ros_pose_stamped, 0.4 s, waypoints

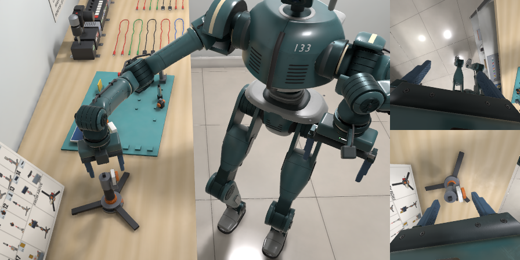R 568 -306 177, -1 0 -100, -75 66 1, 76. L 387 253 372, 0 0 -100, 0 -100 0, 110. Base. Camera 1003 269 1025, -59 -37 -71, -53 85 0
right_pose: {position: {x: 0.5682, y: -0.3061, z: 0.1768}, orientation: {x: 0.411, y: -0.912, z: -0.005, w: 0.005}}
right_gripper: {position: 0.0761}
left_pose: {position: {x: 0.3870, y: 0.2528, z: 0.3724}, orientation: {x: -1.000, y: -0.001, z: 0.000, w: 0.000}}
left_gripper: {position: 0.1100}
base: {forward: 0.0000, left: 0.0000, turn_left: 0.000}

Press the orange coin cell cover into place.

right_pose: {position: {x: 0.5703, y: -0.3064, z: 0.1509}, orientation: {x: 0.407, y: -0.913, z: 0.001, w: 0.008}}
left_pose: {position: {x: 0.3869, y: 0.2528, z: 0.3725}, orientation: {x: -1.000, y: -0.001, z: 0.000, w: 0.000}}
